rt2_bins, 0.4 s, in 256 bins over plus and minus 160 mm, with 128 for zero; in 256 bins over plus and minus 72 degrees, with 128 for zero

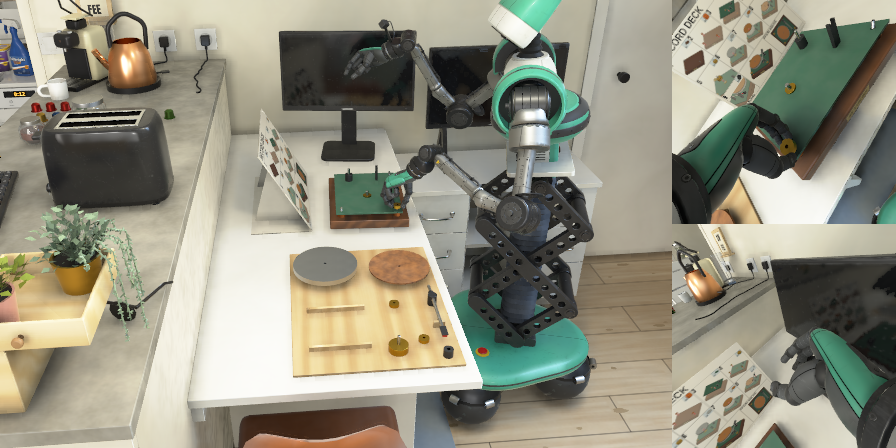R 604 -199 382, 59 50 -64, 65 -76 1, 20, tips 14 23 124, 15 71 126, 7 44 74, -10 40 66, -22 39 59. L 392 137 73, 1 1 -100, -98 22 -1, 19, tips 16 -29 124, 23 -64 125, 6 -63 124, -10 -43 56, -22 -42 51. Base. Camera 184 1952 1034, 19 -85 -49, -98 -21 -2

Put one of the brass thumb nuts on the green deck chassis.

0 128 128 128 128 128 128 202 128 128 128 128 128 128 128 128 128 128 128 128 128 128 128 128 128 128 128 128 57 245 128 128 128 128 128 128 128 128 128 128 128 128 128 128 128 128 128 128
